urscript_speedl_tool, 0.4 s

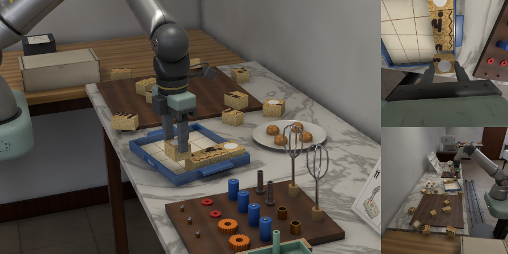R -56 554 1244, 0 100 0, 53 0 -85, 48. Base. Camera 1441, -2 38 92, 100 5 0

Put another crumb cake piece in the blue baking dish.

speedl(in_tool([0.004, 0.003, 0.030, 0.00, 0.00, 0.00]), a=5)
rq_move(146)
set_base([0.000, 0.000, 0.000])
